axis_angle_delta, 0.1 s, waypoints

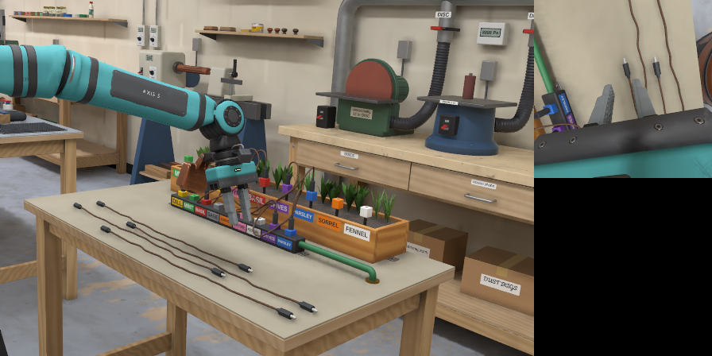R 651 -285 117, -3 -33 -94, -98 22 -4, 28. Camera -398 -1068 505, 81 55 -22, 57 -82 6

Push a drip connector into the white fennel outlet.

position: -0.5 -0.5 -5.8; rotation: -0.29 0.76 0.58 3.8; gripper: 2.9
